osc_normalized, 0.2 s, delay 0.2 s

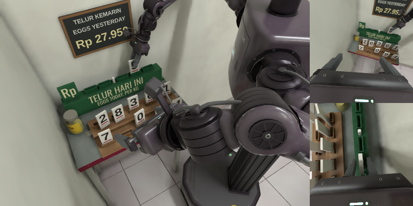R 566 -193 173, 35 29 -89, 62 -78 0, 30. L 389 348 421, 63 -46 -63, -62 -78 -4, 110. Base. Camera 294 621 809, 14 -65 -74, -99 -17 -4

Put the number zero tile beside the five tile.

[0.001, 0.003, 0.040, 0.000, 0.000, 0.000, 0.46, 0.000, 0.000, 0.000, 0.000, 0.000, 0.000, -1.00, 0.000, 0.000, 0.000]
